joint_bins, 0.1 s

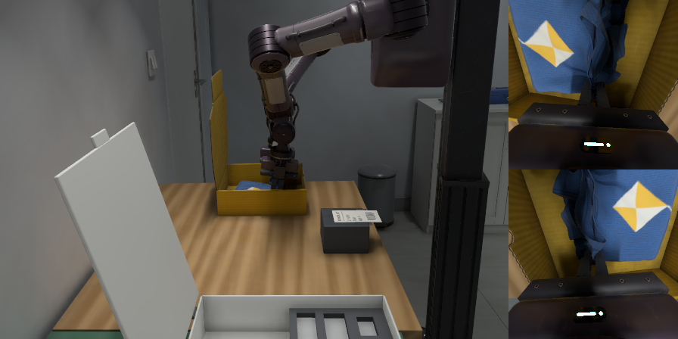R joints 75 30 -118 90 -50 -15 46, 437 -128 35, 7 5 -100, 98 21 7, 7. L joints 78 4 -125 85 -52 -17 94, 409 -1 34, 14 0 -99, -97 -21 -14, 7. Torso joints 842. Base. Camera 97 1368 554, 25 -92 -29, -97 -26 -3

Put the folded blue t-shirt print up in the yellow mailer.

128 128 128 128 128 128 128 11 128 128 128 127 128 128 128 12 128 128 128 128
